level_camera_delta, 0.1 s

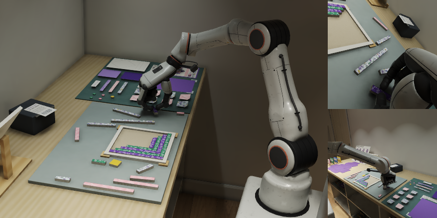R 2 753 1554, 1 100 0, -96 0 -29, 0, tips 24 49 155, 26 79 157, 9 62 95, -14 57 85, -30 57 77. Base. Camera 782, 2 43 90, 100 -6 0

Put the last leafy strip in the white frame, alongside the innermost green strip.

R495485471500487500501t501507497i501494497m500500496r499501496l500501497 B500500500
